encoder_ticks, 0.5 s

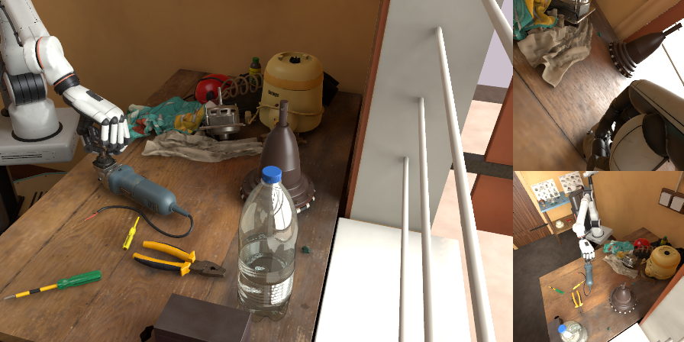R joints 64 2 107 19 47 -88, 373 -487 823, -7 -27 -96, 98 -21 -1, 0, tips 24 56 154, 26 77 156, 9 61 101, -14 57 90, -30 56 81. Torso joints 239. Base. Camera 589 -1586 1511, 14 81 -56, 99 -15 3
2779,2076,3264,2259,2579,1048,0,24,56,154,26,77,156,9,61,101,-14,57,90,-30,56,81,239,0,0,2048

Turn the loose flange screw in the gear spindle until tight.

2749,2056,3287,2177,2501,1254,0,25,62,152,27,73,154,9,62,93,-14,58,82,-30,58,74,239,0,0,2048
